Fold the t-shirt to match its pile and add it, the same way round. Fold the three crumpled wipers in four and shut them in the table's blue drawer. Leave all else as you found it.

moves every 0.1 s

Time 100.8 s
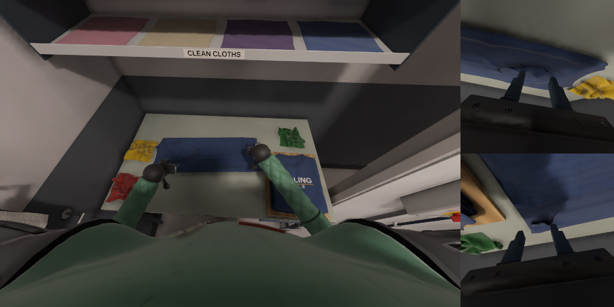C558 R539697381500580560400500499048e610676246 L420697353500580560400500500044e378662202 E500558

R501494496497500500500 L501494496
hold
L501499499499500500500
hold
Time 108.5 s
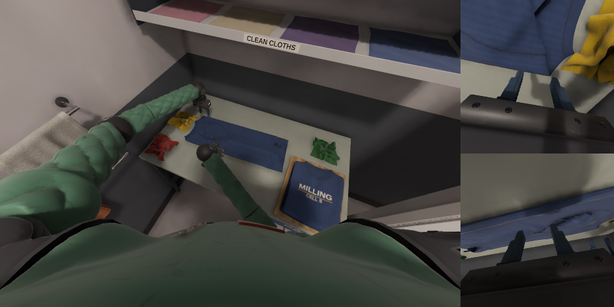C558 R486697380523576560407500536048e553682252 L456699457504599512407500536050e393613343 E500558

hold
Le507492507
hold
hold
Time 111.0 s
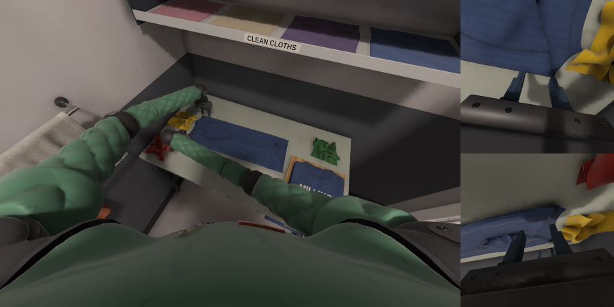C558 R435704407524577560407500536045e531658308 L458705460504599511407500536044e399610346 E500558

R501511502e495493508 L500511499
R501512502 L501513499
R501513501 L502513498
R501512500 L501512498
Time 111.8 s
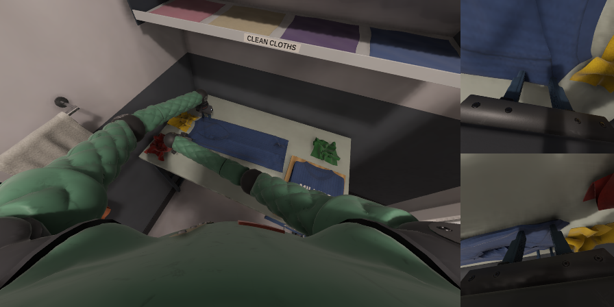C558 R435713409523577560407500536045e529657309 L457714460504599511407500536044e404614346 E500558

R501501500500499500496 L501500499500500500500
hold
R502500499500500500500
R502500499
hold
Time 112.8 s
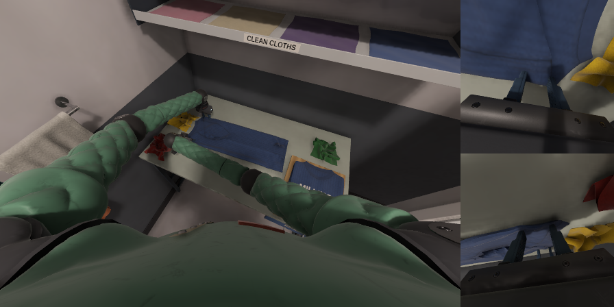C558 R435713409523576560407500536039e529657309 L457715461505599511407500536039e405615347 E500558

R505502498 L504502497
R505502498499500500494 L504501497500500501494
R505502498 L504501497
R505501498500500500494 L504502497500500500495
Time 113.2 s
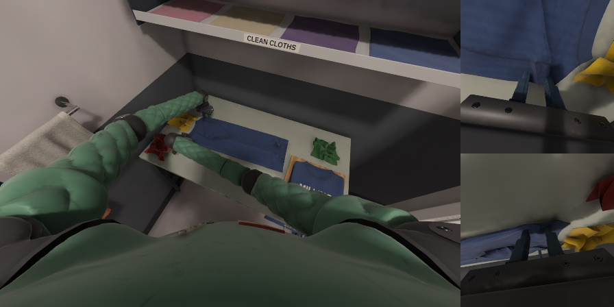C558 R436713409523576560407500536029e530657309 L458715460504599511407500536028e405615347 E500558

R505501498500500500500 L505502497
R505502498499500500495 L505501497500500500494
R505502498 L505502496
R505501498500500500494 L505502496500500500494
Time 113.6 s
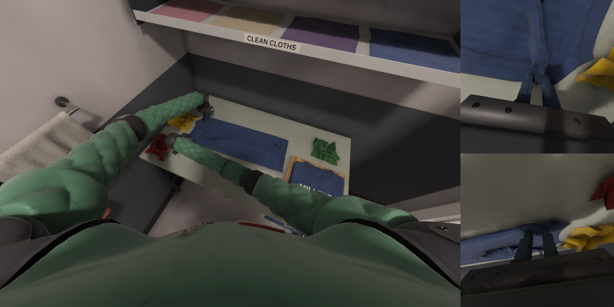C558 R437713409523576560407500536018e531658308 L459714460504599511407500536018e405615347 E500558

R506501498
R505502498500500500493 L505502497500500500493
R505502498499500500494 L506502496500500500493
R505502498 L506502496
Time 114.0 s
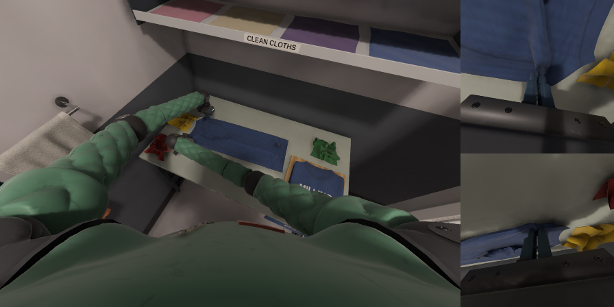C558 R438713408523576561407500536005e533659308 L460714460504599511407500536004e405615346 E500558

hold
hold
R504502499
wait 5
R506496498 L506496496
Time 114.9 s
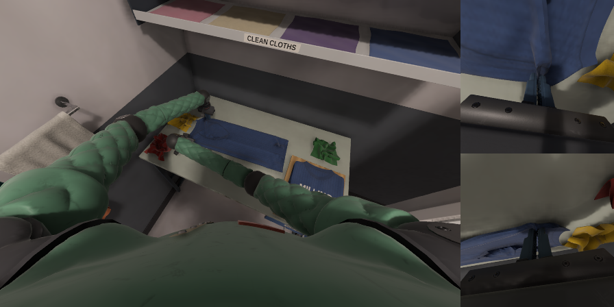C558 R438713408523576560407500536005e533659308 L461714459504599511407500535004e406615346 E500558

R509490496 L509490495
R511486496501501500500 L510486495
R511484495501500500495e508498505 L510483495501500500495
R512482494501500499500 L511481494
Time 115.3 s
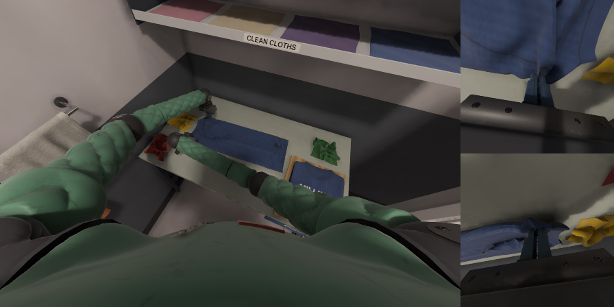C558 R443708406523576561407500536003e538660306 L465709457504599512407499536003e403614345 E500558

R513481494501500499500 L512480494
R512481494501500500500 L513480494e506494506
R515480494502500500500 L513479494
R516478494 L515477494
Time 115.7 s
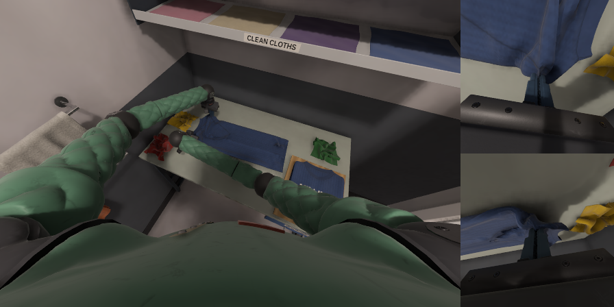C558 R448700404523575562407499536003e545662306 L470701455504599512407499536002e400611347 E500558

R517477493 L517477493501501500500
R518475493502501500500e514498504 L518474492
R517474493 L517474492
R518474493502500499500 L517474493501500500500
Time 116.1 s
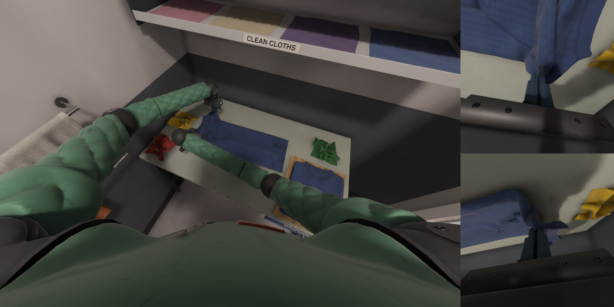C558 R455690401523574564407499536003e552663306 L477692453504599514407499536002e398608347 E500558

R520474492502500500500 L519474491
R522474491 L520473491501500501500
R521474491502500500500 L521473491
R522474491502500500500e518499504 L522473491501500501500e511491509
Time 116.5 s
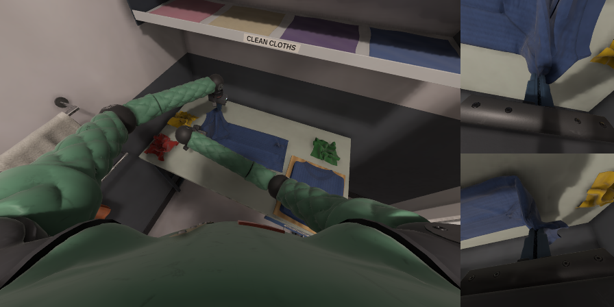C558 R463680398523572566407497536003e560664305 L485681449503599515407498536002e398605349 E500558

R522474491502500501500e518499504 L522473491501500501500e511490509
R523475491e518499502 L522474491501500501500
R523476490501501501500e517499500 L522475490502500501500
R524477490502501501500 L523476490502500502500
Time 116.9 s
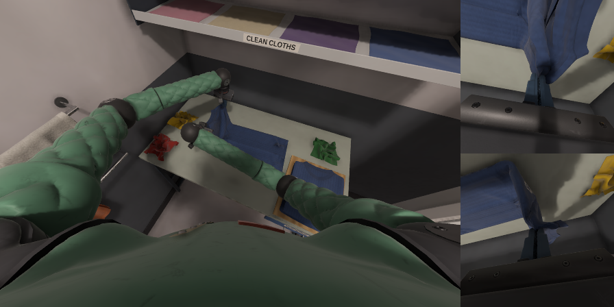C558 R472670395522571567407495536003e569664305 L493671446502598518407495536002e399601351 E500558

R524477489502500502500 L524478489501500502500
R525479489501500502500 L525479489501500502500
R525481490501500502500 L525480490502500502500
R525483490501500502500e521499498 L524482490502500502500
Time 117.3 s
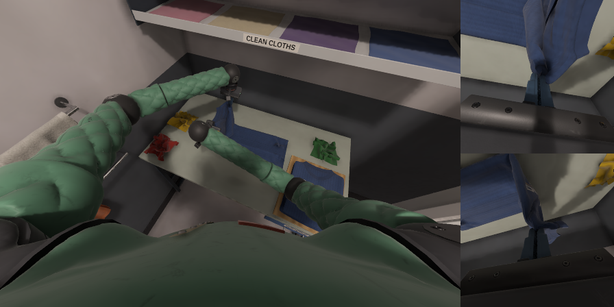C558 R482662391520570568407492536003e577665303 L503663442499598520407492536002e403598354 E500558

R525484489501500503500e523499497 L525484490502500502500
R526487489501500503500e522500494 L525487489502500502500
R526489489501500503500e523501491 L526489489503500503500
R526492489500500503500e523500489 L525491489503500503500
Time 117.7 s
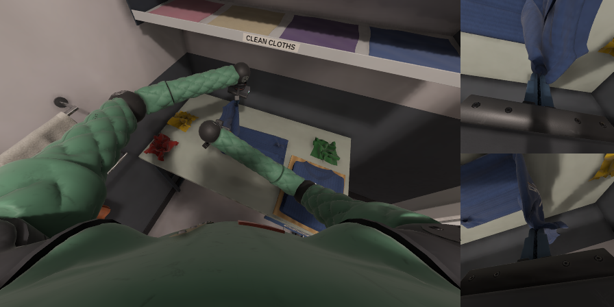C558 R492657387517570569407487535003e588665299 L513658438495597523407487535002e409596357 E500558

R526494489500500504500e524500488 L527493489503501503500
R526497489500500504500e524501486 L525496489503501503500
R526500489500500504500e525501485 L525499489503500503500
R526502489499500505500e526500483 L524501489503500503500
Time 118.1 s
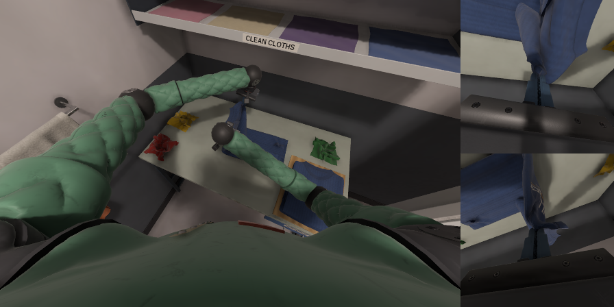C558 R503656383512572569408482535003e598666293 L524657435491596527408482535002e416596359 E500558

R524504490499500505500 L523503490503500503500
R515502493 L515502492
R504500497500500501500
L498499499500500500500
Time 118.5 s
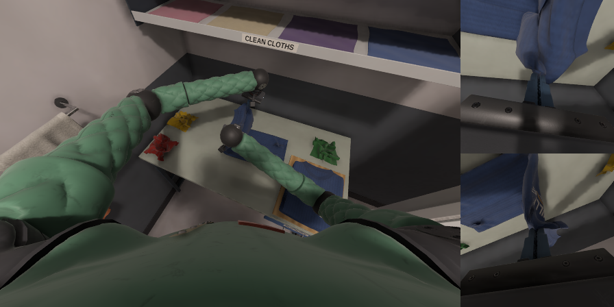C558 R508658381509573568409479535003e604666288 L528658432489595529409479535002e421597360 E500558

hold
hold
R500498498
L500497498
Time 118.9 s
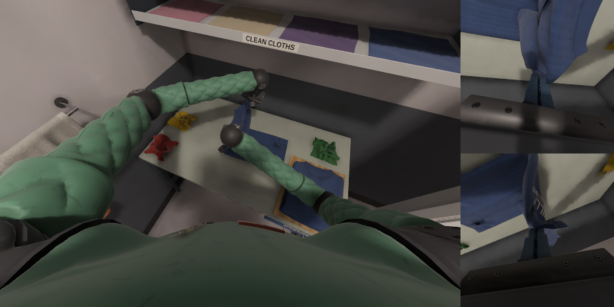C558 R508658381510573568409479535003e605666287 L529659432489595529409479535002e422597359 E500558

L499497498
R499499499 L498498498
hold
hold
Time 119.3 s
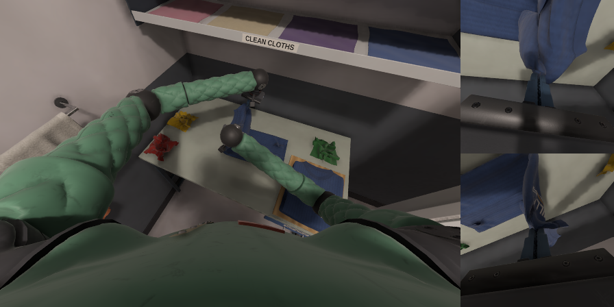C558 R508658381509573568409479535003e605666287 L528659432489595529409479535002e421597360 E500558

hold
hold
hold
hold
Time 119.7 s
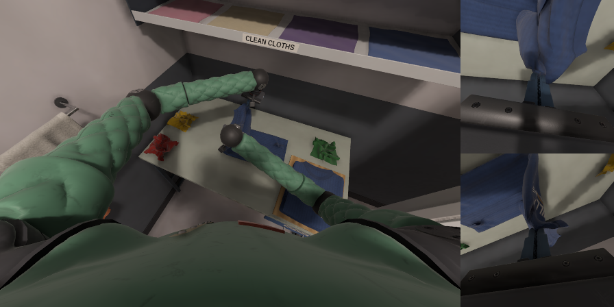C558 R508658381509573568409479535003e605666287 L528659432489595529409479535002e422597359 E500558

hold
hold
hold
hold
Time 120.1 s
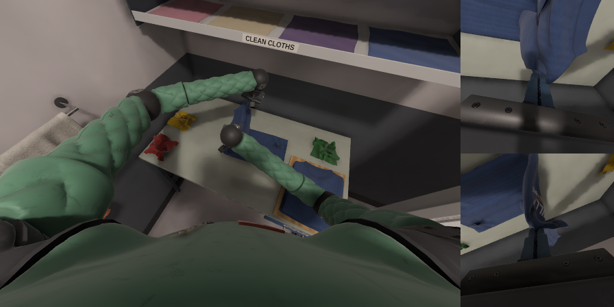C558 R508658381509573568409479535003e605666287 L528659432489595529409479535002e422597360 E500558

hold
hold
hold
hold
hold
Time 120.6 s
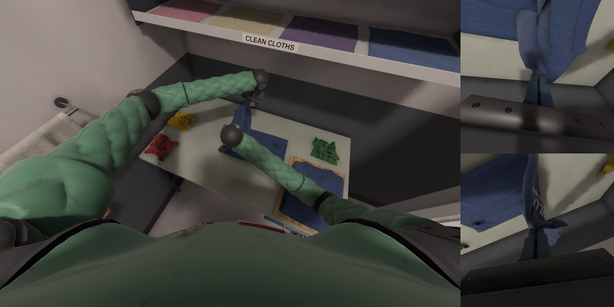C558 R508658381509573568409479535003e605666287 L528659432489595529409479535002e422597360 E500558

hold
hold
hold
hold
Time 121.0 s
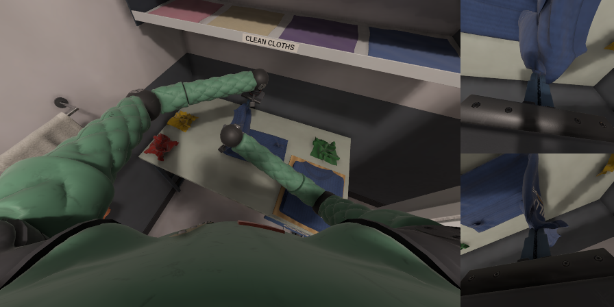C558 R508658381509573568409479535003e605666287 L528659432489595529409479535002e422597360 E500558

hold
hold
hold
hold
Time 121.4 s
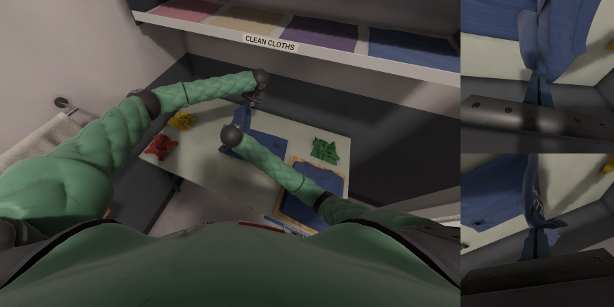C558 R508658381509573568409479535003e605666287 L528659432489595529409479535002e422597360 E500558

hold
hold
hold
hold
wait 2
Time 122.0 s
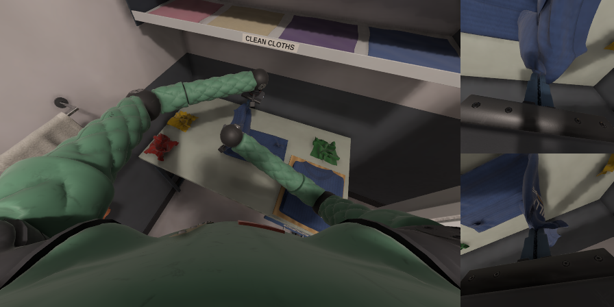C558 R508658381509573568409479535003e605666287 L528659432489595529409479535002e422597360 E500558

hold
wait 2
Re495503499
Re485510488
Re476516479
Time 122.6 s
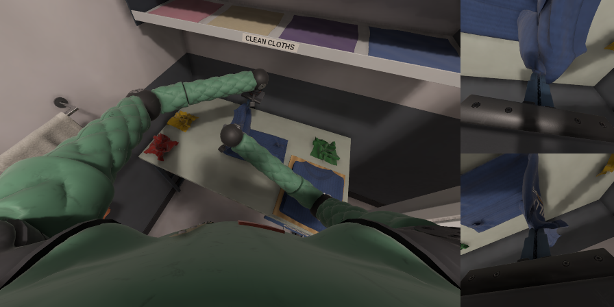C558 R508658381509573568409479535003e602668285 L528659432489595529409479535002e421597359 E500558

Re471518475
Re469517475
Re469515477
Re477510485
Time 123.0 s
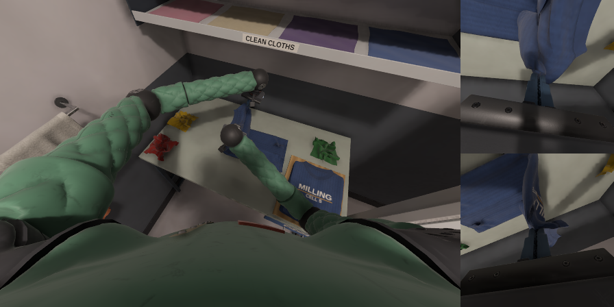C558 R508658381509573568409479535003e591675274 L528658432489595529409479535002e422597360 E500558

hold
hold
hold
hold
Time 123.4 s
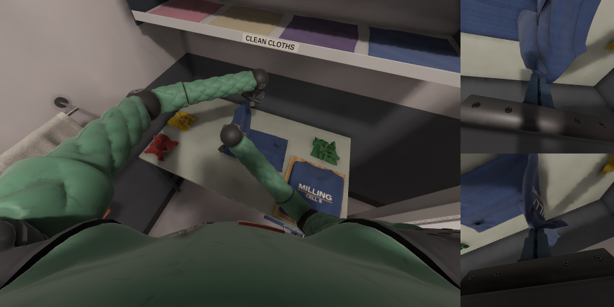C558 R508658381509573568409479535003e588677272 L528658432489595529409479535002e422597360 E500558

hold
hold
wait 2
R510503495500500502500 L509503495501500502500
R520508491499499504500 L519507491502500503500e525501503
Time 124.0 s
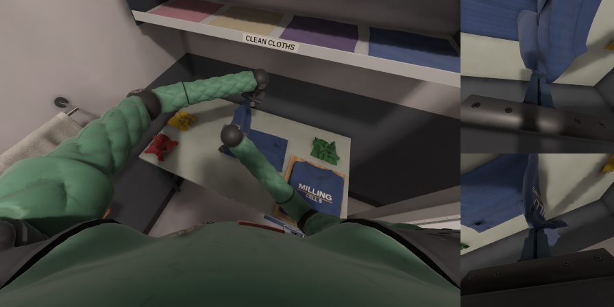C558 R510658380509573568409478535003e590677270 L530659432488595529409478535002e424597360 E500558

R526511489499499506500 L526511488503501504500
R526512489498499506500 L526511490504501504500
R524515489498499506500 L524515489504501504500
R523517489498499506500 L523516490504500504500
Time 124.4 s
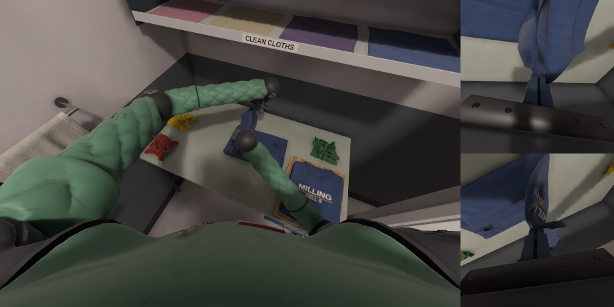C558 R520664377502575566411472535003e599677260 L540665428483593534411471535002e433598361 E500558

R521519490498499506500 L521517490503500504500
R522519490498498506500e527494478 L520519490503501504500
R521519490499498506500e527493479 L520519490504501504500
R521521490498498506500e527492479 L521521490504501504500
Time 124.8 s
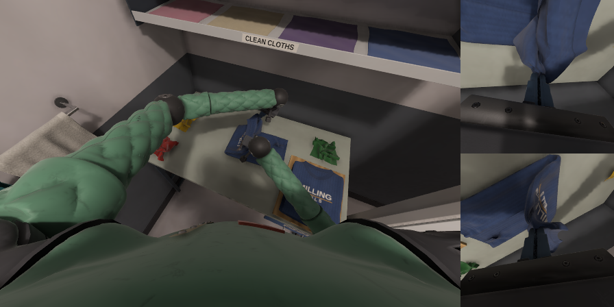C558 R528671373495577564412466534003e610675248 L548672425479590537413465534002e444602359 E500558

R520521491498498506500e523492480 L520520491503500504500
R519521491498498507500e522491481 L518520491503500504500
R519522491498498506500e522491481 L518521491503501504500
R518522491498498506500e522490483 L517522491503501504500
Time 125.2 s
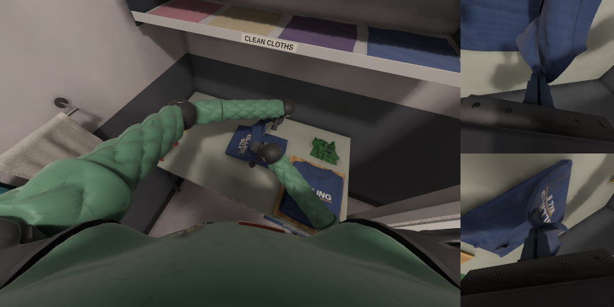C558 R538682370485578561415458533003e619671239 L557683422473587542415458533002e455606357 E500558

R517522492499498506500e521490485 L517521492503501504500
R517521492499498506500e520490487 L516519492503501503500
R516521492498498505500e519489489 L515519492503501503500
R515519493498498505500e518489491 L515519493503501503500
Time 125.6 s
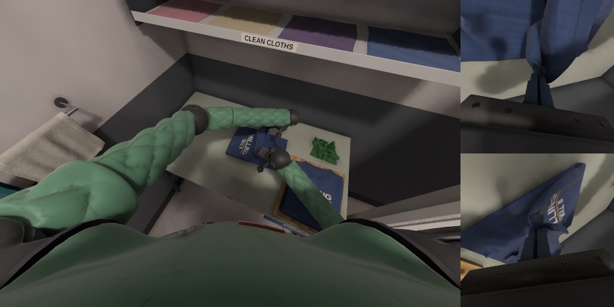C558 R545692367477578558418452531003e628667231 L564692419469583545418452532002e466609354 E500558

R514518493499499505500e517489493 L514518493503501504500
R513518493499499505500e517490494 L512516494503500503500
R512515494499498504500e515490496 L511514494502500503500
R511514494499498504500 L510514494502501503500
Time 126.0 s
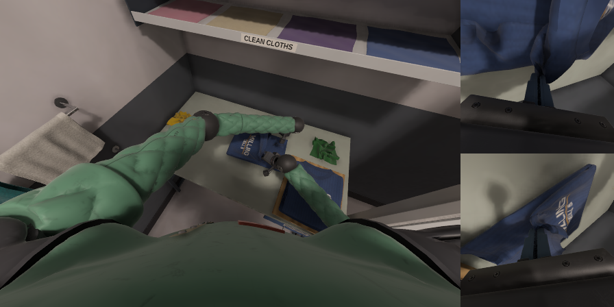C558 R550700365470577556421447531003e634662227 L569700417465580548421447530002e476613349 E500558

R510513495499498504500 L510513494502501503500
R508512495499499504500 L509511495502501502500
R507510496499499503500 L507509496502500502500
R506508496500499502500 L505508496
